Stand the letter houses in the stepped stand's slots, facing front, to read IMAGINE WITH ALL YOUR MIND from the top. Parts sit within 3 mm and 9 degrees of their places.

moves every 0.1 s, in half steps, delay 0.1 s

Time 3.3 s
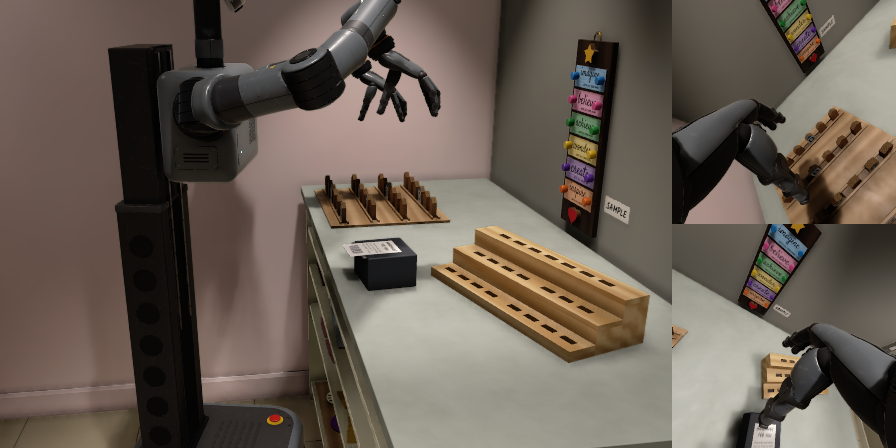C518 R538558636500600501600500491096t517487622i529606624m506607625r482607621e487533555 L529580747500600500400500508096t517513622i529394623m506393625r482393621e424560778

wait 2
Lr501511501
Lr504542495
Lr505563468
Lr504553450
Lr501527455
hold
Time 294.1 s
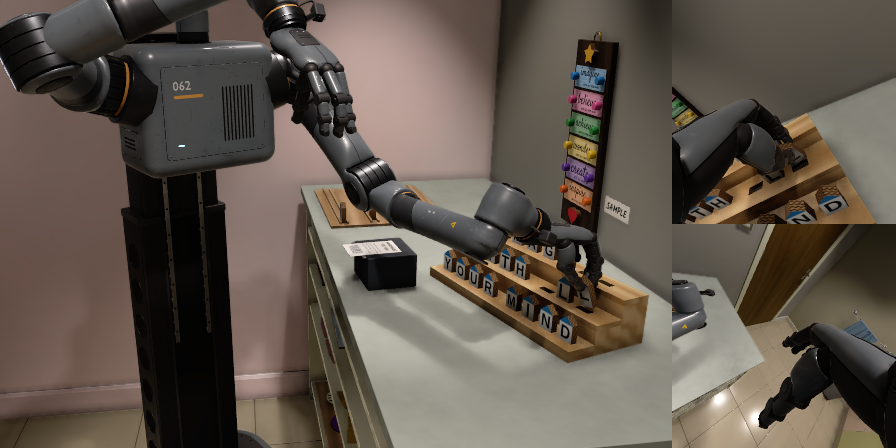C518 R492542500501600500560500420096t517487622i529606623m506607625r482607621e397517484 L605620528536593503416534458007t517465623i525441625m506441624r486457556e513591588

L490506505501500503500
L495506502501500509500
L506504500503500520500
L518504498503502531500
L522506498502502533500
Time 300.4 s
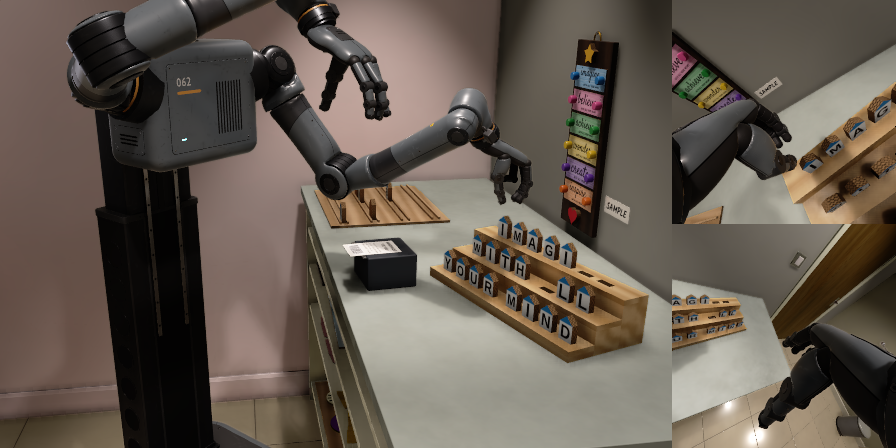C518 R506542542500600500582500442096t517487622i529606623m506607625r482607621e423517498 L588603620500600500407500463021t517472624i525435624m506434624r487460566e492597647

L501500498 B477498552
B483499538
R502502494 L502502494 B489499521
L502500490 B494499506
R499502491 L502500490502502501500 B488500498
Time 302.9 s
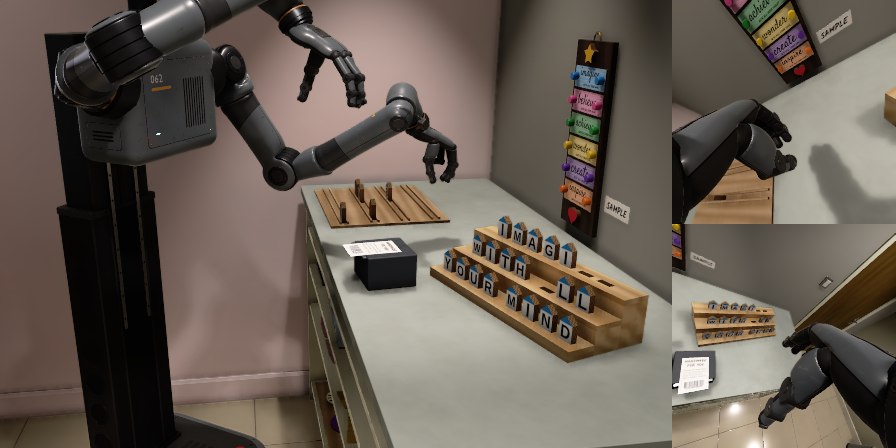C518 R495542568500600501589500455096t517487622i529606623m506607625r482607621e417517512 L558606667500600500410500456021t517472624i525435624m506434624r487460566e458603676

L431528583500516500500
L431528583499516502500
L434530582499514502500
L436530582500514500500
L435530584500516500500e415502546
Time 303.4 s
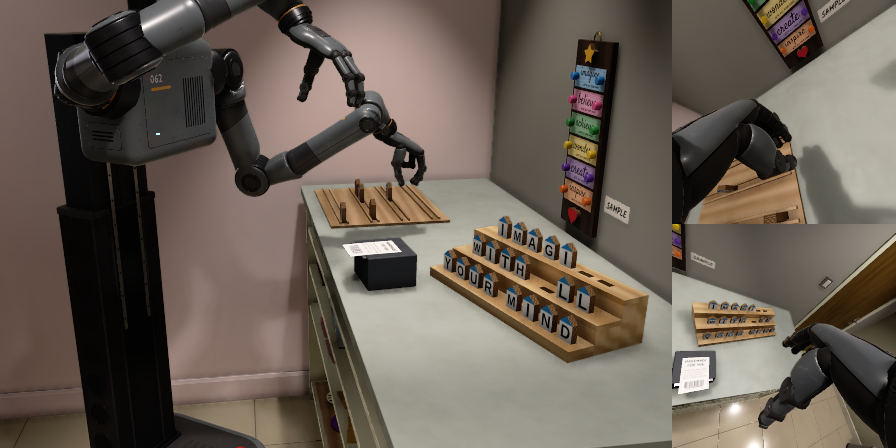C518 R495542568500600501589500455096t517487622i529606623m506607625r482607621e417517512 L540614689500600500405500470021t517472624i525435624m506434624r487460566e436609688

L433528583502516501500
L438526577502514501500
L447522565500512500500
L461518551500508500500
L473514537500506500500
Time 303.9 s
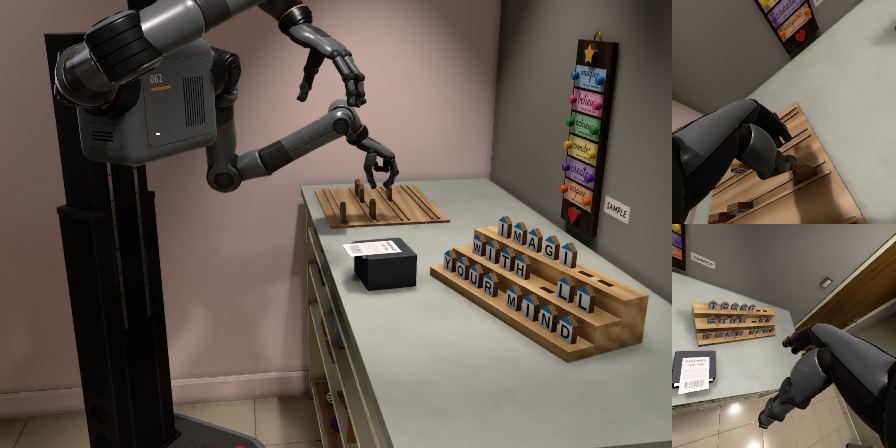C518 R495542568500600501589500455096t517487622i529606623m506607625r482607621e417517512 L524621709500600500402500482021t517472624i525435624m506434624r487460566e417607696

L483508521
hold
L497500501
hold
hold
L502518488e492496510
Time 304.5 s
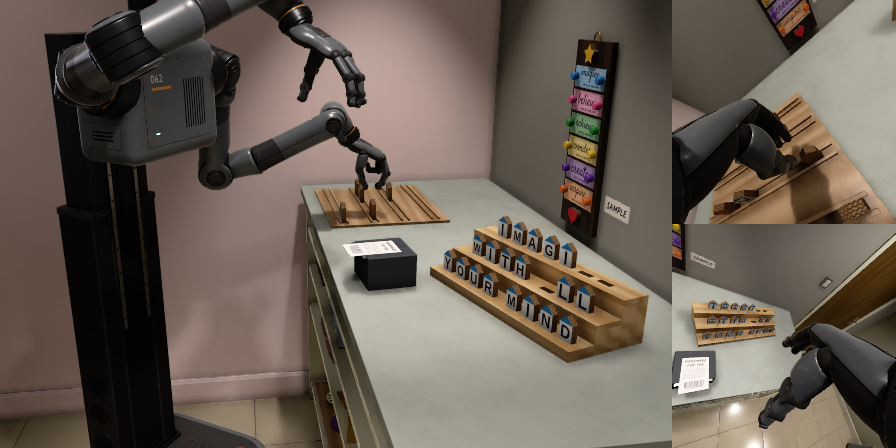C518 R495542568500600501589500454096t517487622i529606623m506607625r482607621e417517512 L521622713500600500401500484021t517472624i525435624m506434624r487460566e415606697

L502536477e483492515
L502544477e483494506
L501542481t500497500i500501500m500502500e486494503
L501534487t500495500i500504500m500504500e490496503
L500522496500500500500t500495500
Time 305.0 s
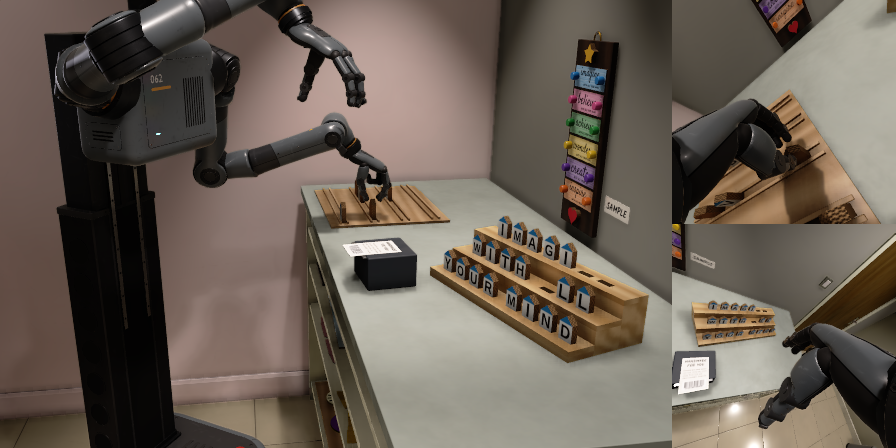C518 R495542568500600500589500454096t517487622i529606623m506607625r482607621e417517512 L521632708500600500401500484019t517471624i525435624m506435624r487460566e411605699

L500512500t500495500i500504500m500504500
Lt500496500i500504500m500504500
Lt500496500i500504500m500504500
L500498500t500499500i500499500m500499500
Lt501490496i500503498m500503498r500499499
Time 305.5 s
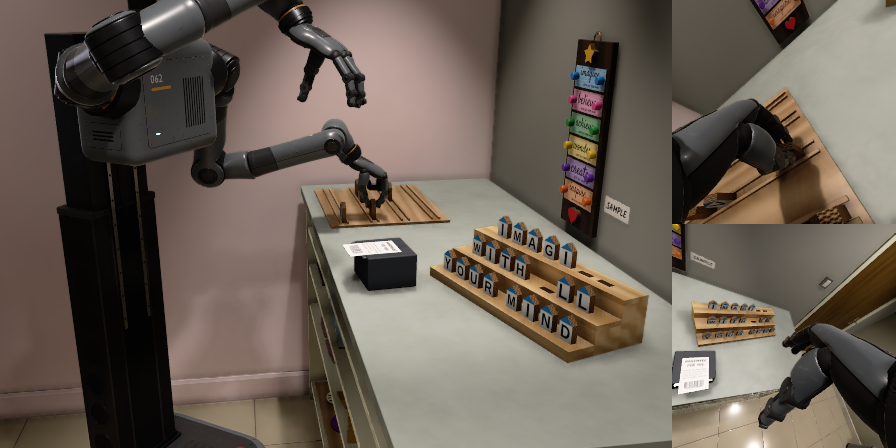C518 R495542568500600501589500455096t517487622i529606623m506607625r482607621e417517512 L521634708500600500401500484010t517467624i525440625m506440625r487460566e410605698

L500496500t502480493i499508497m500508496r500500497
L500480500t503475489i499513495m500512494
L502462501500504500500t503477491r500500497
L507446505500522500500m500512495r500500497
L512434507500544500500r500500497
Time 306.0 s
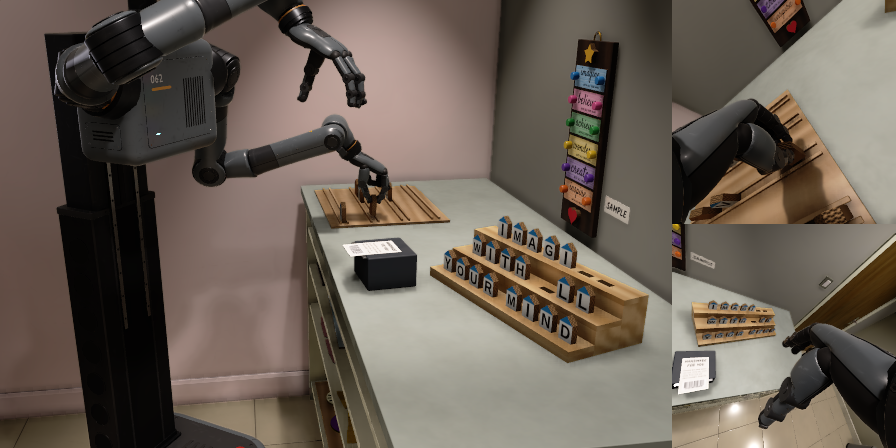C518 R495542568500600501589500455096t517487622i529606623m506607625r482607621e417517512 L522628708500600500401500487007t517463623i525440624m506440624r487460563e412604702

L517424511499564502500r500500497
L521420512499574502500r500500497
L527418513500578500500
L529422513500578500500r500499498e578450558
L527430513500570500500
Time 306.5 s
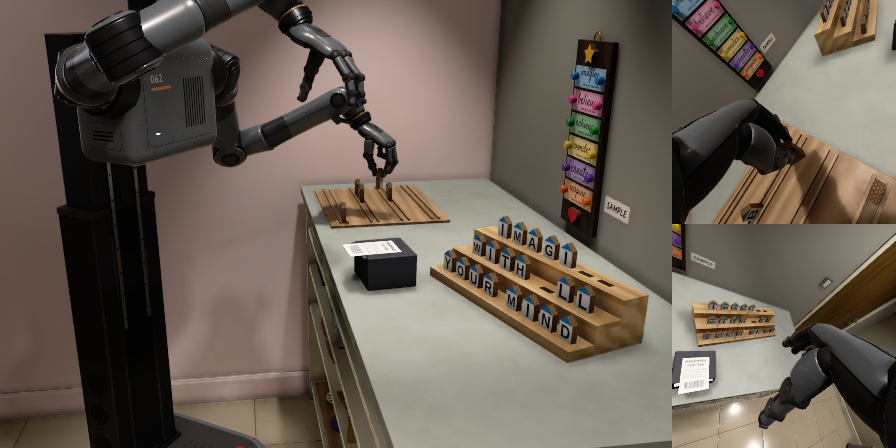C518 R495542568500600500589500455096t517487622i529606623m506607625r482607621e417517512 L527608711500600501412499547007t517464623i525440624m506441624r487460559e427591722

L522440511500558500500
L515456510498542499500r500499499
L510472508498528499500
L505486504500514500500
L502494501
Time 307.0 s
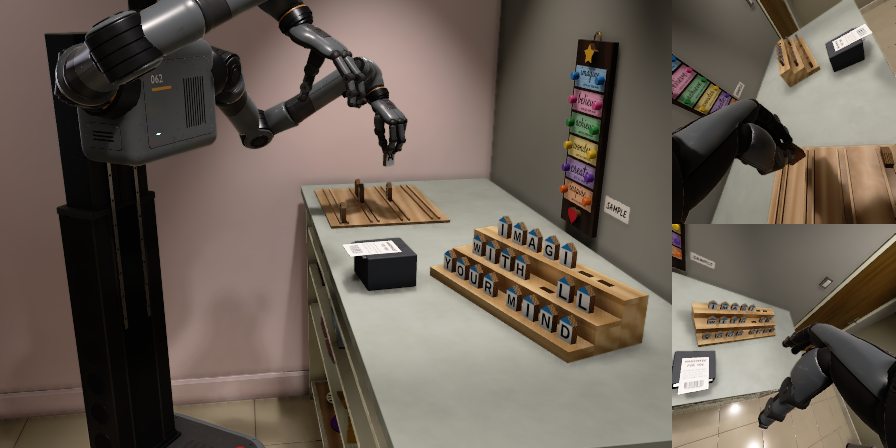C518 R495542568500600500589500454096t517487622i529606623m506607625r482607621e417517512 L532596714500600500439500579007t517464623i525440624m506441624r487458557e440583727

hold
hold
hold
B509500499
B523500498
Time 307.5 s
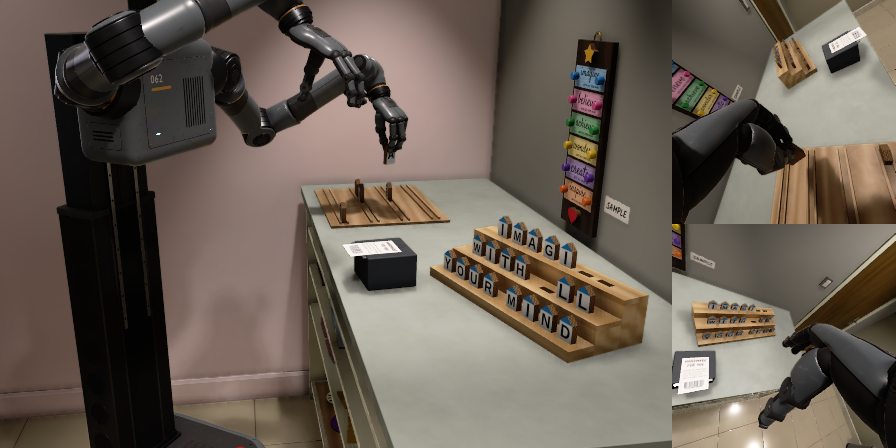C518 R495542568501600500589500454096t517487622i529606623m506607625r482607621e418517511 L532595713500600500439500580007t517464623i525440624m506441624r487458557e441583726

B532500497
B529500497
B516500498
B506500494
B506500485
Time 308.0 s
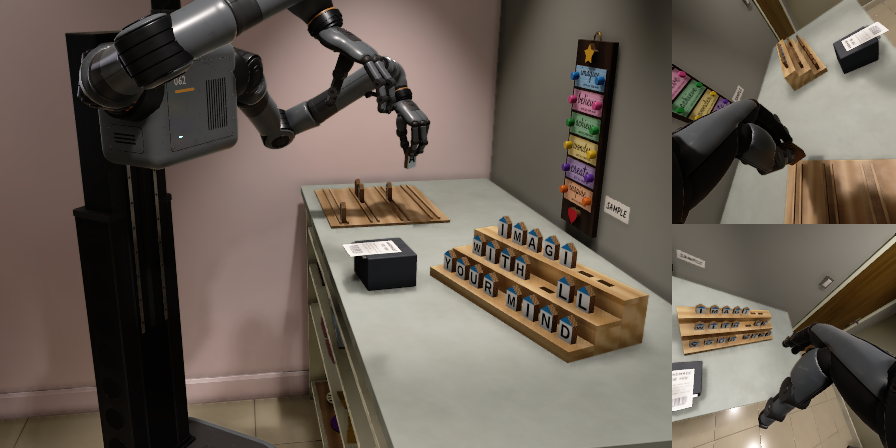C518 R508543560499600501588501453096t517487622i529606623m506607625r482607621e427517506 L546596705499600501440499580007t517464623i525440624m506441624r487458557e452583721

B512500471
L500498496 B517499458
R517512483 L517506485 B523499447
L517506485 B528498439
B532498433
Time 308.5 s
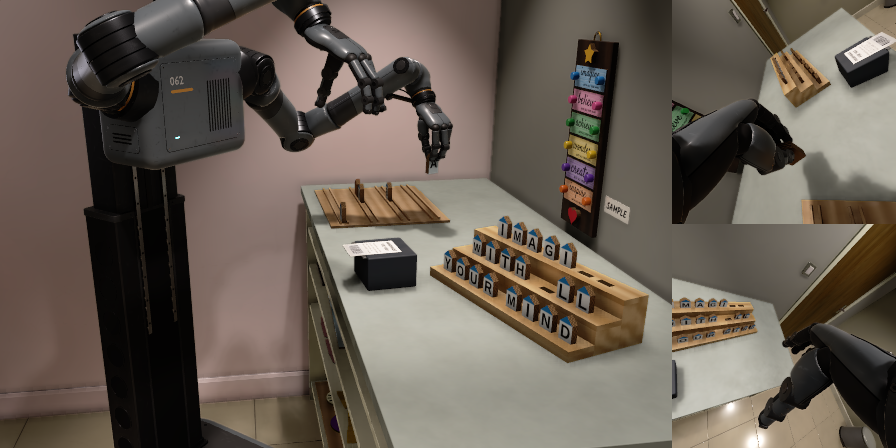C518 R503543538500600500580500440096t517487622i529606623m506607625r482607621e416517496 L565596675500600500454500589007t517464623i525440624m506441624r487458557e475583705

B534498428
B535498425
R499500497 L499500497500502500500 B535497422
B535497421
B535497425
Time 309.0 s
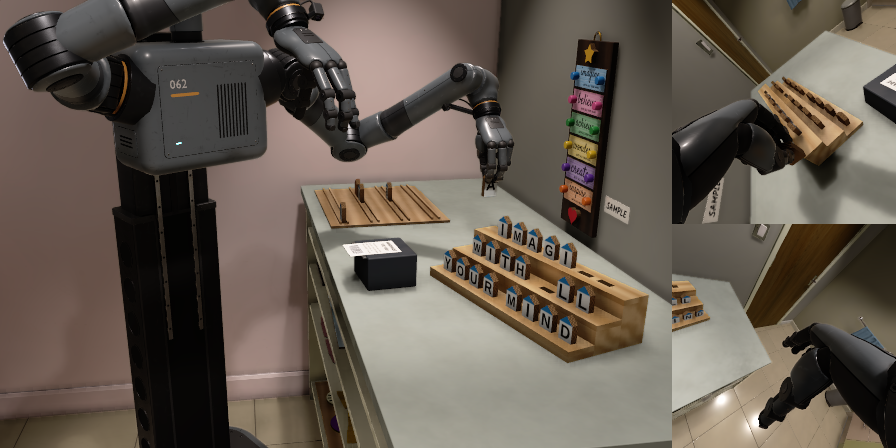C518 R489542501500600500560500420096t517487622i529606623m506607625r482607621e394517485 L587596614500600500482500598007t517464623i525440624m506441624r487458557e510583668

B533498432
B529498438
B525498446
L500498506 B521499455
R500498504 B516499467
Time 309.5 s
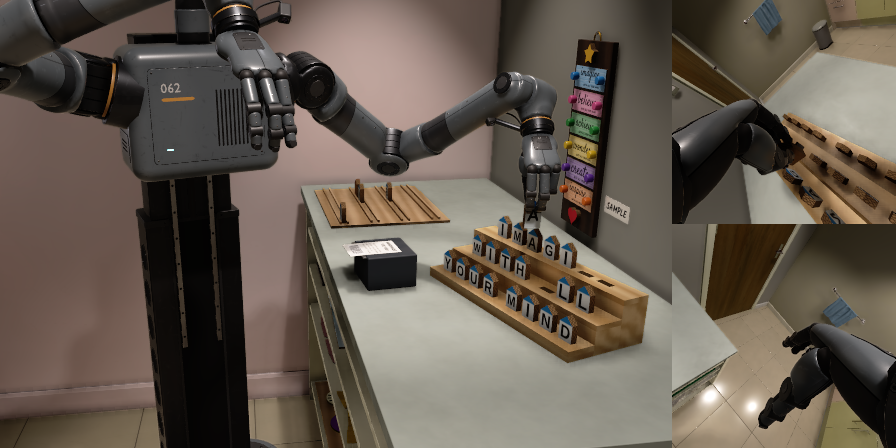C518 R471542474501600500540500408096t517487622i529606623m506607625r482607621e375517480 L592596563500600500504500600007t517464623i525440624m506441624r487458557e529583632

B510499478
L500500506 B505499489
R502498507 L499498508498498499500
hold
R501498503
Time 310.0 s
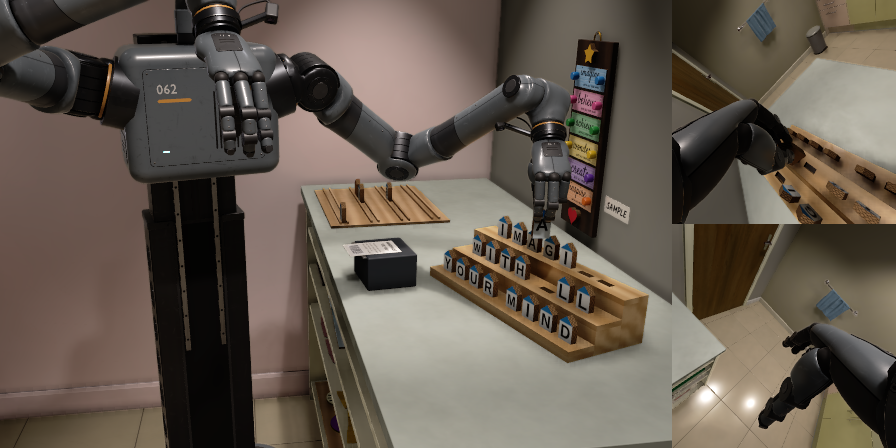C518 R468542471501600500537500407096t517487622i529606623m506607625r482607621e372517479 L592596555500600500507500600007t517464623i525440624m506441624r487458557e532583626

hold
hold
hold
hold
hold
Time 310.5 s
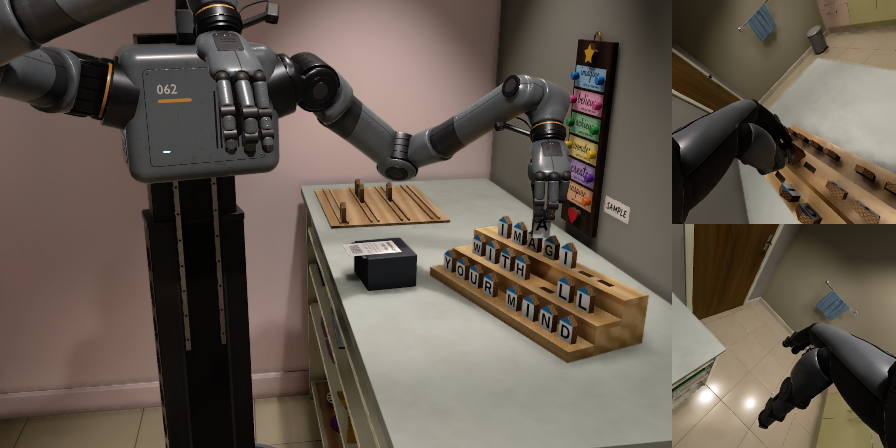C518 R468542470501600500537500407096t517487622i529606623m506607625r482607621e372517479 L592596555500600500507500600007t517464623i525440624m506441624r487458557e532583626

hold
L501506498502514501500 B500500500
L503516497504532501500
L506524496506550500500
L508532495509564499500e544456481
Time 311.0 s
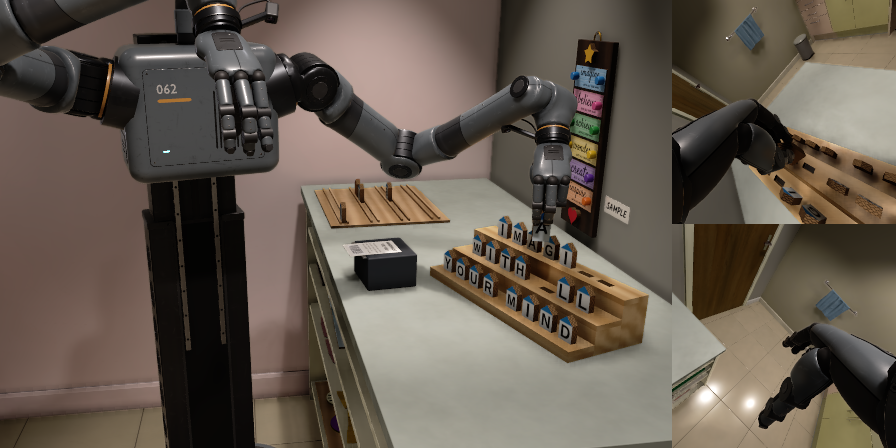C518 R468542470501600500536500407096t517487622i529606623m506607625r482607621e372517479 L593599554500600502529498596007t517464623i525440624m506441624r487458557e536581623

L509538493510576497500e555434481
L507540492510582497500e557416479
L507536494510576497500e550424472
L506530496508564497500e538438470
L503522497504548495500e523464475
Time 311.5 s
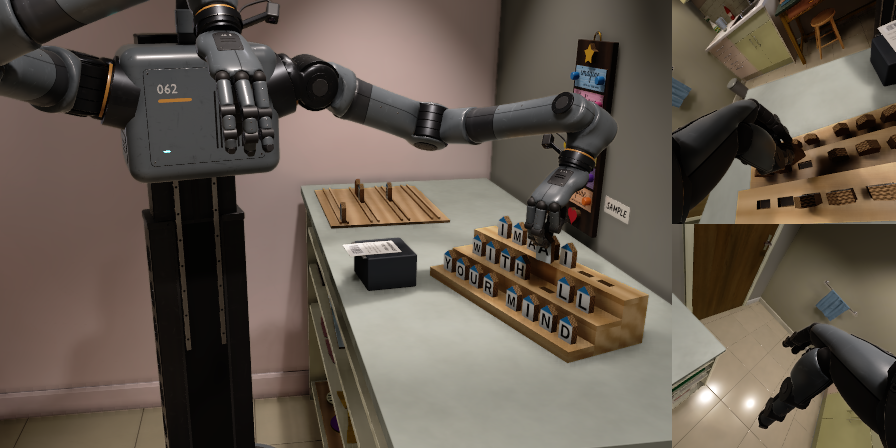C518 R468542470501600500536500407096t517487622i529606623m506607625r482607621e372517479 L595609553506599509582490556007t517464623i525440624m506441624r487458557e549562616

L503516499503534497500e514476482
L500510500501520498500e511482489
Le507482498
L500500500
L500500500500500500500
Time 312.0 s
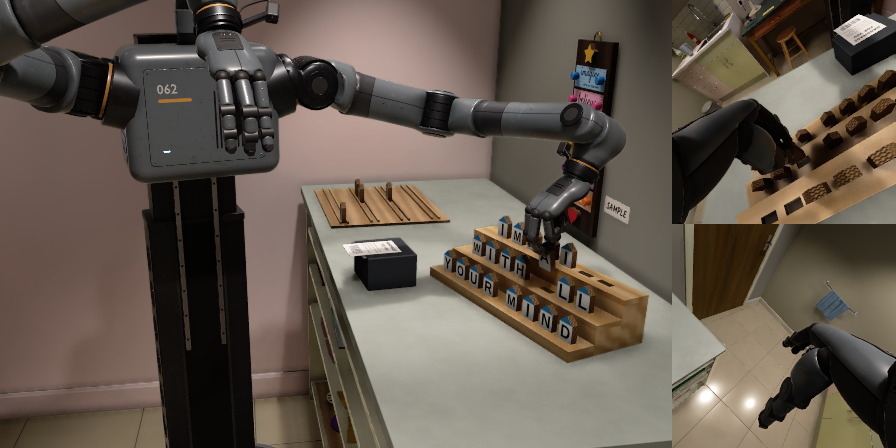C518 R468542470501600500537500407096t517487622i529606623m506607625r482607621e372517479 L595611553509599509590488541007t517464623i525440624m506441624r487458557e551557614

hold
hold
Lt503478491m500512494r500499499
hold
hold
L498526495512508492500
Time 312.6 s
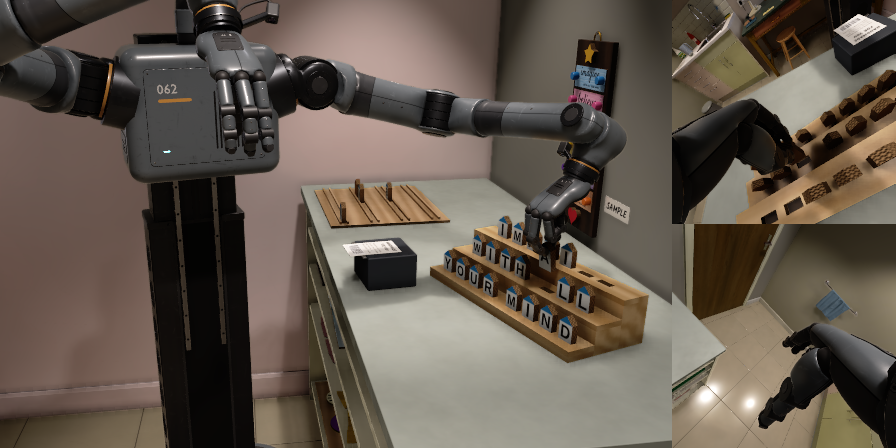C518 R468542470501600500537500407096t517487622i529606623m506607625r482607621e372517479 L595611553509599509590488541007t517464623i525440624m506441624r486457556e551557614

L497550490522514483500
L494548487525512480500
L490534487521506478500
L490520487512502485500
L492510488504500495500
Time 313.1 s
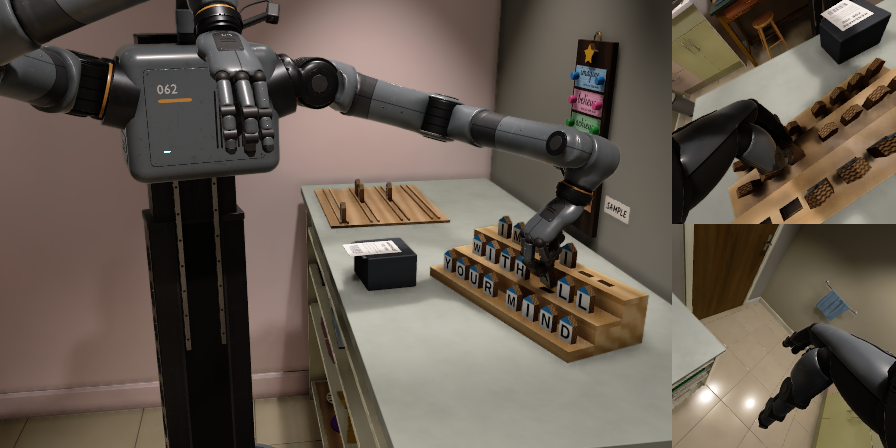C518 R468542470501600500536500407096t517487622i529606623m506607625r482607621e372517479 L594621551525594525590468530007t517464623i525440624m506441624r486457556e552560610

L495506490497500501500
L498506495492498505500
L504504506482498512500
L509506514475498520500
L512510518473498524500
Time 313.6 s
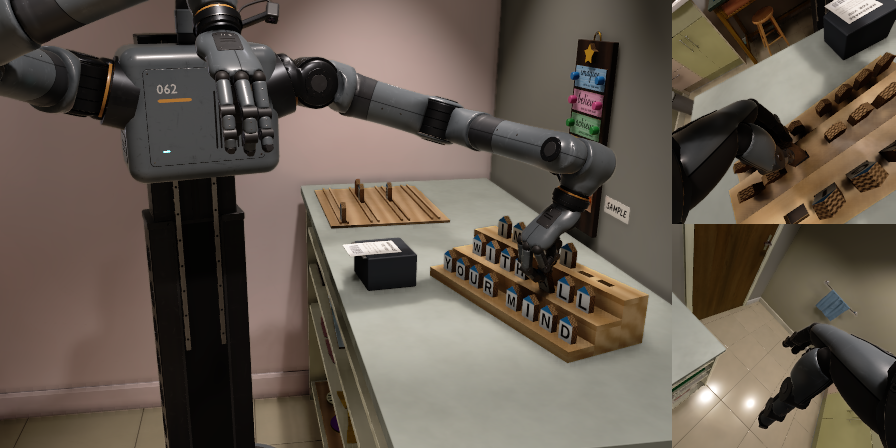C518 R468542470501600500537500407096t517487622i529606623m506607625r482607621e372517479 L594622550520596518591475533007t517463623i525440624m506441624r486457556e551561611

L513512516476498523500
L509508510484500513500
hold
hold
hold
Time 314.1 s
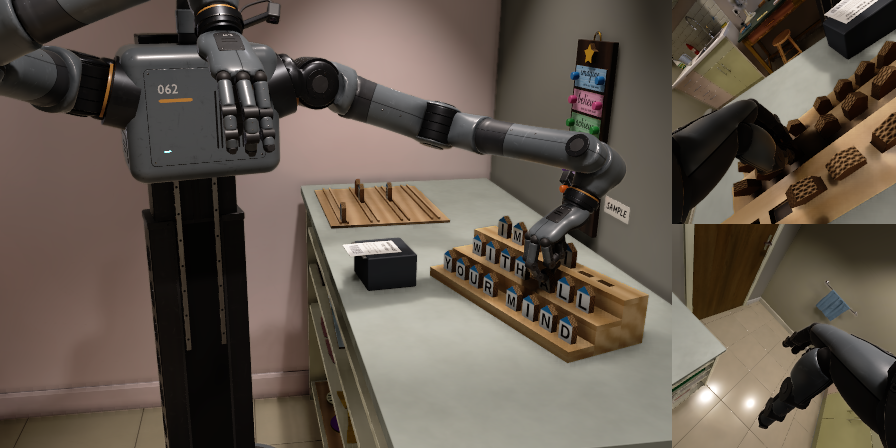C518 R468542470501600500537500407096t517487622i529606623m506607625r482607621e372517479 L596624552508600504593492536007t517464623i525440624m506441624r486457556e550563611

hold
hold
Lt501489496i499507498m500506497
Lt500501500i500501500m500501500
Li500499500m500499500
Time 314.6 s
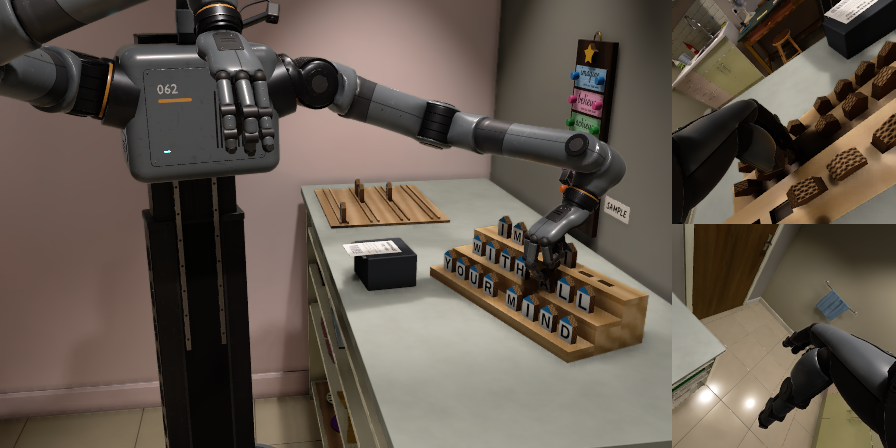C518 R468542470501600500537500407096t517487622i529606623m506607625r482607621e372517479 L596624552508600504593491536008t517464623i525440624m506441624r486457556e550563611

Lt500501500i500498500m500498500
Lt500501500i500497500m500497500
Lt500502500i500497500m500497500
hold
Lt500503500i500499500m500499500r500501502
